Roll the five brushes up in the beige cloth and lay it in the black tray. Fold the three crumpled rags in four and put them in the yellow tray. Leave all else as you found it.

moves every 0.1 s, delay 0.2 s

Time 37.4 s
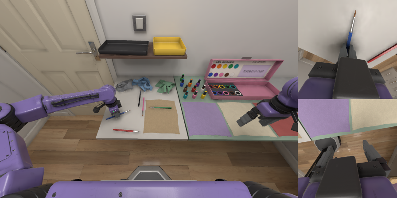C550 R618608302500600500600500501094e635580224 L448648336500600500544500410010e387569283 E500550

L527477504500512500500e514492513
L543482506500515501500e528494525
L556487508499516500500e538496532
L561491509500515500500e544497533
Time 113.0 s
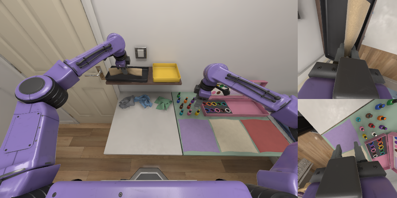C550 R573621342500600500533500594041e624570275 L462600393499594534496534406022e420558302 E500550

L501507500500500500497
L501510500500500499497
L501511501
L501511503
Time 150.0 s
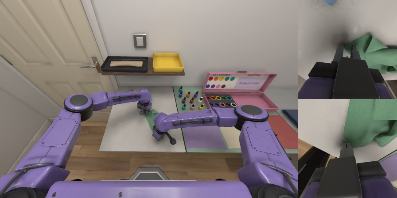C550 R518667306500600500566500575002e598588298 L494670354501600500594499465027e432583306 E500550

R497500503
R497500503 L499503500500500500494
R497500503
R497500503 L498503501500500501497
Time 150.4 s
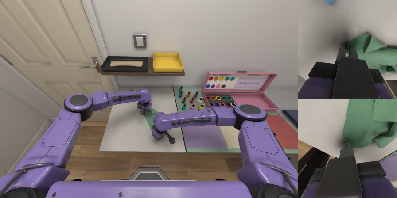C550 R517667307500600500566500575002e597588299 L494670354501600500594499465016e432583307 E500550

R497500503
R497500503 L498503501500500501497
R497500503
R497500503
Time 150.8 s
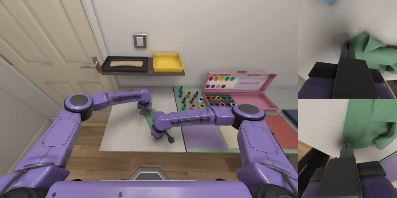C550 R516667308500600500566500575002e596588299 L494670354501600500594499465004e432583307 E500550

hold
L499503500
hold
hold
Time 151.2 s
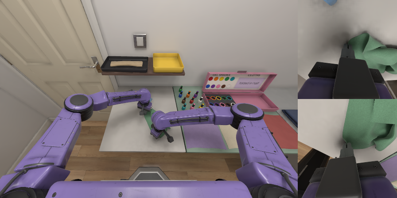C550 R515667308500600500566500575002e595588300 L494670354500600500594500465002e432583307 E500550

R501499501500497500500 L496497498500497500500
R503497501500493500500 L493490496500494501500
R505491502500488500500e506498497 L490481493500490501500
R507485501500484499500e507494497 L488475490500488501500
R508479501500481499500e508490497 L487473487500486500500e479480498
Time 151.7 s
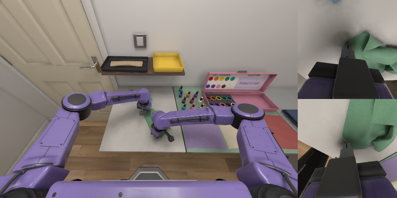C550 R516666308499600500563500578002e596588299 L492668352500600500595500469002e431582306 E500550

R507475502500480500500e509488497 L487473487499485500500e478480497
R507473502499480500500e509488497 L487473486499485500500e479480496
R506473503499481500500e509488497 L488473486499485500500e481480495
R507473503500481499500e507489497 L488473485500486500500
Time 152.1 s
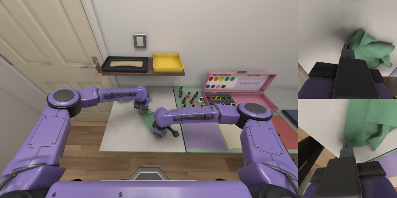C550 R518659309500600500544500590002e599585298 L488660349500600501599500485002e424575305 E500550

R506473503500481500500 L489472485500485500500
R506472503500481500500 L489472485500485500500
R505472503500481500500 L489471485499485500500
R505472504500481499500 L489471484499486500500
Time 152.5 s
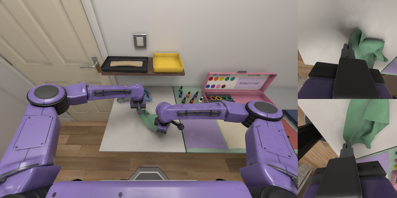C550 R520649310500600500522500597002e602581297 L484650343500600501600500503002e417567303 E500550

R505471504500480499500 L490471483499486501500
R504470504500480500500e504489497 L491470483499486501500e487479489
R504470504499481500500e504491497 L491470483499485501500e492488493
R503470504499481500500 L492469483500485500500e487480487
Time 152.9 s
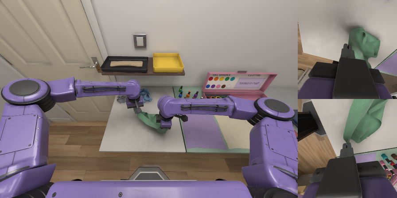C550 R522639311500600500499500600002e604576296 L480640338500600500598500520002e412559299 E500550

R503470504500481500500 L492469482500485500500e488477485
R502470504500480500500 L492469482500486500500
R502469504500480500500 L493469481499486500500
R501469505500481499500 L494469481499486500500
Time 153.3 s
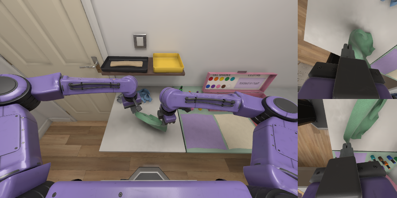C550 R523629313500600500476500597002e605573295 L478629332500600501593500537002e407552295 E500550

R501469505500481499500 L494469481500486500500
R500469505500481500500 L495469482500486500500e491481483
R500469505500481500500 L495468481500486500500e492482483
R499469505500481500500 L496468481499486500500e493482483
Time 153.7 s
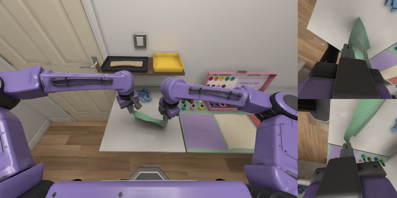C550 R524618314500600500454500589002e605568294 L475619325500600501586500552002e404544289 E500550

R499470505500481500500 L497469481499486500500e495481482
R499474504500484500500 L497474484499488500500e496484484
R499480503500487500500 L498480487500491500500e497488487
R499488502 L499488493500494501500e499493493
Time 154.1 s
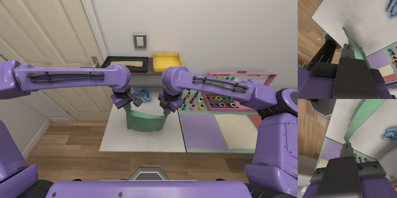C550 R524608316500600500435500576002e604564294 L474608319500600500576500565002e401537282 E500550

hold
R500498501500499500500
L500500500
R500500500
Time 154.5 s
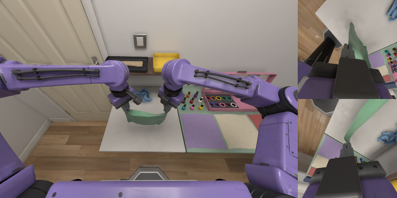C550 R523603317500600500429500570002e603562295 L474604316499600500571500570002e400534279 E500550

hold
hold
hold
hold
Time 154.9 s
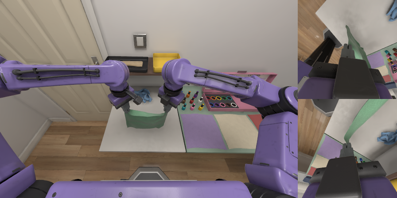C550 R523603317500600500429500570002e603562295 L474604316499600500571500570002e400534279 E500550

hold
hold
hold
hold
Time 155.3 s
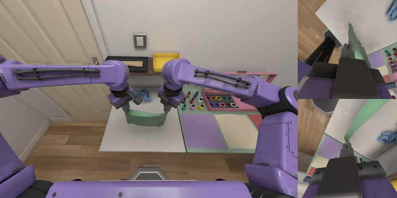C550 R523603317500600500429500570002e603562295 L474604316499600500571500570002e400534279 E500550

hold
hold
hold
hold
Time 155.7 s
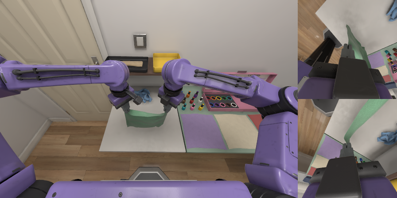C550 R523603317500600500429500570002e603562295 L474604316499600500571500570002e400534279 E500550

hold
hold
hold
hold
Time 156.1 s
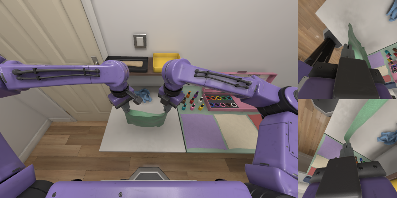C550 R523603317500600500429500570002e603562295 L474604316499600500571500570002e400534279 E500550

hold
hold
hold
hold
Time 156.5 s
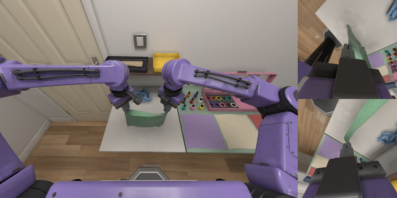C550 R523603317500600500429500570002e603562295 L474604316499600500571500570002e400534279 E500550

hold
hold
hold
hold
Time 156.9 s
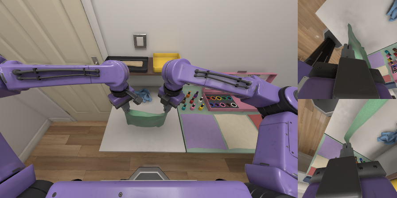C550 R523603317500600500429500570002e603562295 L474604316499600500571500570002e400534279 E500550

hold
hold
hold
hold
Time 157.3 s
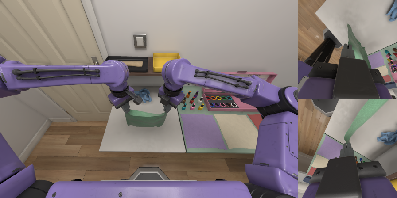C550 R523603317500600500429500570002e603562295 L474604316499600500571500570002e400534279 E500550

R500502496 L500502496
R500505492 L500504492
R501510487e503507499 L500508487500500499500
R501513483e504510499 L500511484
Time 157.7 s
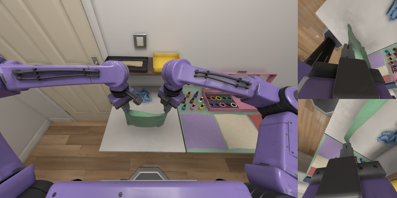C550 R523604316500600500429500570002e603562294 L474605315499600500571500570002e400534279 E500550

R501516482 L500515482
R500518482 L500517483
R500520484 L499519485499501500500
R500520488 L500520488
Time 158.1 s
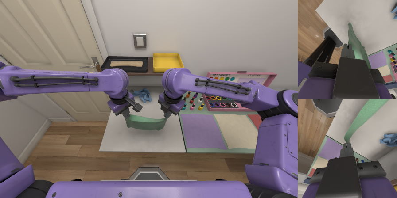C550 R524609311500600500429500570002e605565294 L474609310500600500571500570002e398535278 E500550

R501518499 L500518499e499509507
R500515510 L500515510
R500512520 L500512520
R500510524 L500510524
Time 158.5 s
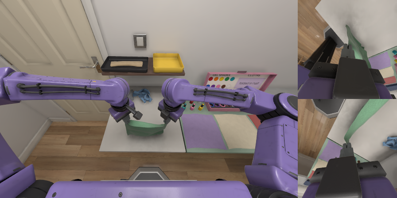C550 R524615308500600500429500570002e606568294 L474615308500600499572500570002e398537280 E500550

R500510524 L500511524
R500512522e495511504 L500512522
R500514520e495513504 L500514520
R500516520e495514504 L500515519
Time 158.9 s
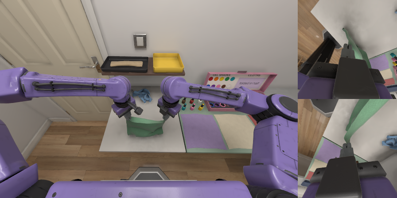C550 R524619316500600499429500570002e605570295 L474619315500600499572501570002e400539283 E500550

R500516519e496514503 L500516520e504512511
R500517519 L500517519
R500517518 L500518519
R500517518 L500517518
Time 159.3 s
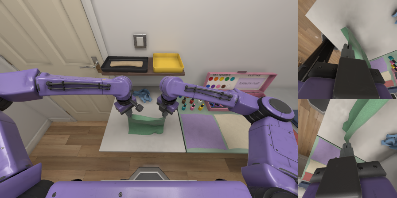C550 R523624323500600499429500570002e603575296 L474624322500600499572501570002e402542287 E500550

R500517518 L500517518
R500517519 L500517518
R500518519 L500518519
R500517519 L500517519e505514510
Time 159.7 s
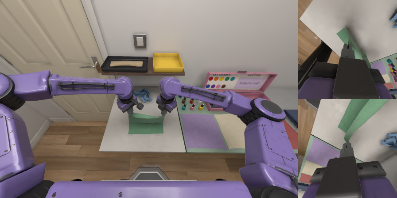C550 R523630329500600499429500570002e601579297 L474630329500600499572501570002e404546290 E500550

R500517518e494513502 L500517519
R500517518e493514502 L500517518
R500518518e493514502 L500518518
R500518518e491512503 L500518518
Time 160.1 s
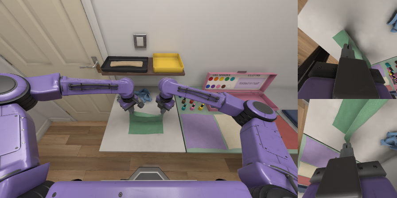C550 R523637336500600499429500570002e599582298 L474636335500600499572501570002e407551294 E500550

R500517518 L500518518
R500517519 L500517519
R500517518 L499517518
R500517518 L500517517
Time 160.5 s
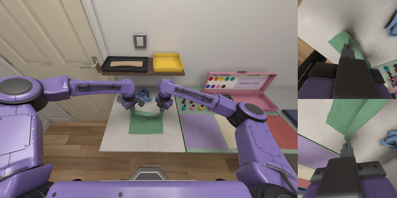C550 R523643342500600499429500570002e596587299 L474643341500600499572501570002e409555297 E500550

R500515515 L500515515
R500512512 L500512511
L500506507
hold
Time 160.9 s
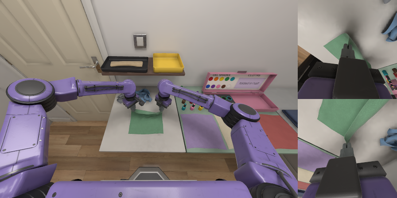C550 R523649348500600499429500570002e592590300 L473648347500600499572501570002e413559300 E500550

hold
hold
hold
R500500497 L500500496
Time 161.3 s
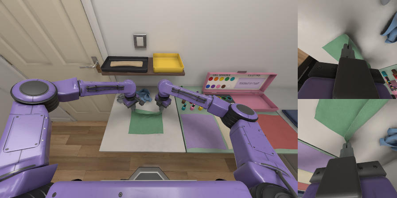C550 R523650349500600500429500570002e591590301 L473650348500600499572500570002e414560301 E500550

R499501492e503503498 L499501492501499500500
R498501486e505504497 L497501486
R498502481 L496502482
R497503479 L496503479e489499495
R497505478 L497505478
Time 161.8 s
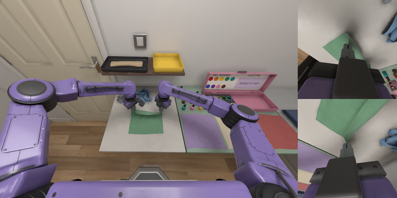C550 R523650347500600500429500570002e592591300 L473650346500600500571500570002e413559300 E500550

R498506478 L497506479
R498506478 L497506479
R498507479e505505496 L497507479
R498508479e505505496 L498508479
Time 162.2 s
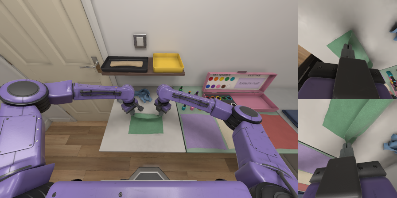C550 R522651339500600500429500570002e595591299 L472651339500600501571499570002e409559298 E500550

R498510480e505508495 L498510480
R498511480 L498510481
R499512481 L498512481
R499512482 L498513481e496505499
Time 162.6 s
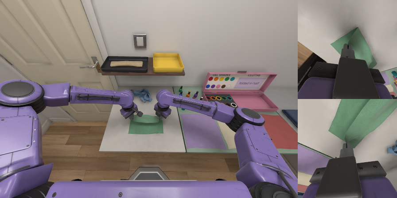C550 R521654332500600500429500570002e597593297 L471654332500600501571499570002e407558297 E500550

R499513483 L499514482e497507500
R499515483 L499514483e497507500
R499516484 L499516484e499507501
R500517485 L499517485
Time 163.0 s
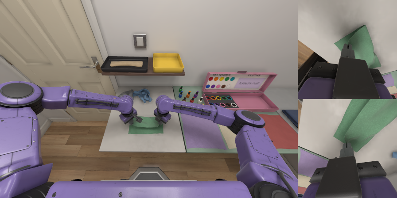C550 R521658326500600500429500570002e599595296 L471658326500600500571500570002e405559296 E500550

R500518487 L500518487
R500518488 L500518489
R500516491 L500516491
R500513494 L500513494
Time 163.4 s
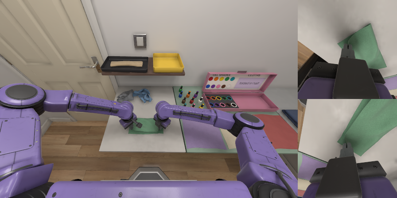C550 R521664321500600500429500570002e600598294 L470664320500600500571500570002e405562297 E500550

L500507497
R500504499
hold
hold
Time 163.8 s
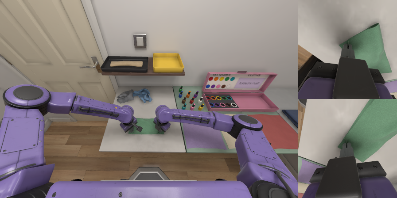C550 R521669318500600500429500570002e600600293 L471669318500600500571500570002e406564298 E500550

hold
R502500499 L500500498
R503500499 L500500496
R503500499 L500500496
L500500497
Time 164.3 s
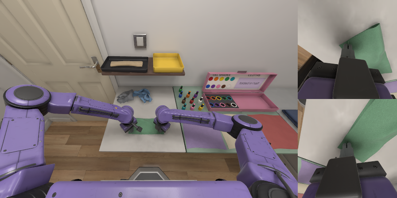C550 R521669318500600500429500570002e600600293 L470669317500600500571500570002e406564298 E500550

hold
hold
hold
R501500500500500500540 L500500500500500500540
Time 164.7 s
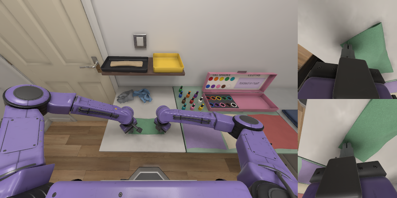C550 R522669318500600500429500570002e600600293 L470669317500600500571500570002e406563298 E500550

R501500500500500500540 L500500500500500500540
R500500500500500500532 L500500500500500500529
Re499503499
hold
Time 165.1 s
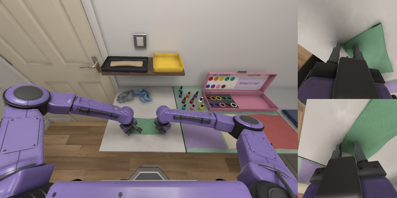C550 R522669318500600500429500570042e601600293 L470669317500600500571500570045e406563298 E500550

hold
hold
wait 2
R500495500 L500496500e496500498
R500490500 L500490500e496497497
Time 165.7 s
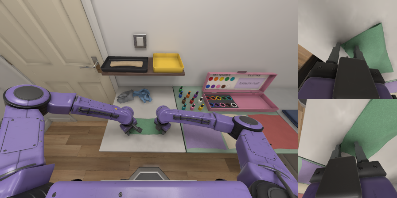C550 R522669318500600500429500570044e600601292 L470669317500600500571500570045e406564298 E500550

R500483500 L500483500e496493496
R500479499500501500500 L500478500e496489495
R500479500500507500500 L499477500500503500500
R500483500500513500500 L497479501500507500500
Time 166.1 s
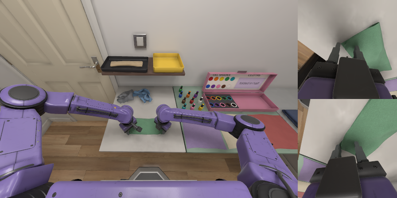C550 R522665318500600500429500570044e601599293 L470665317500600500571499570045e405563297 E500550

R499488501500518500500 L494481503500510500500
R499490502500521500500e498494503 L491482504500511500497
R498491503500522500500e498495503 L488483506500511501500
R497491504500522500500e496495504 L485484507500511501500
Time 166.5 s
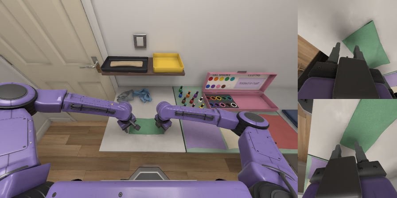C550 R522660318500600500440500580044e601595294 L469658317500600501577499564045e402559294 E500550

R497492504500522500500e496494504 L482485509500512501500
R497493505500522500500e497493504 L480485509499512500500
R496494505500523500500e497493504 L478486510499512500500
R496495505500523500500e495493505 L477487511500512500497
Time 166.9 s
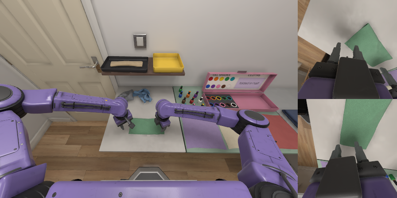C550 R521657319500600500464500593044e601593295 L464653320500600501585500553042e398557290 E500550

R495495505500523500500e494495505 L477488511500512500500
R495495506500522500500e494495505 L477489511500512500500
R495496506500522500500e493495505 L478490511500511501500
R495497505500522500500e495495504 L479491510500511501500
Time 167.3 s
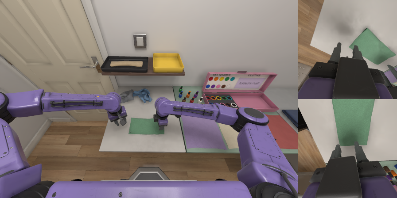C550 R519655321500600500491500600044e599591297 L456648323501600500592499540039e391557285 E500550

R495497505500522500500e494496504 L481491510500512501500
R494498504500522500500 L483492509500512500497
R494499504500523500500 L486493508500511500500
R494500504500523500500 L488494507500510500500
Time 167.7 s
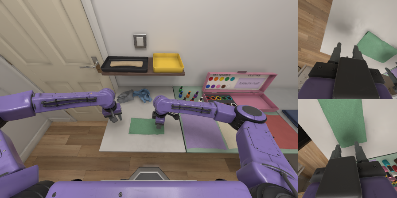C550 R517654323500600500517500599044e597589298 L449645327500600500596500527037e387558281 E500550

R494500504500523500500 L490495506500509501500
R493500503500522500500e493498504 L490495506500509501500
R492500502500522500500e492499504 L491495506500508500500
R492500503500522500500e494500503 L491495506500508500500
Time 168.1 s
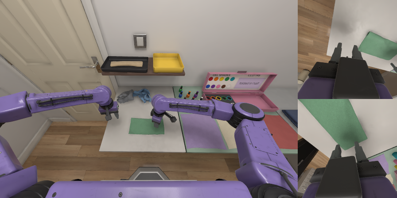C550 R515654325500600500546500589044e594587300 L444643329500600500599500514036e385558278 E500550

R491501503500522500500 L492495506500508500500
R491501503501522500500 L492496505500508500500
R490502502501522500500 L492496505500508500500
R489502502500522500500 L492496505500508500500
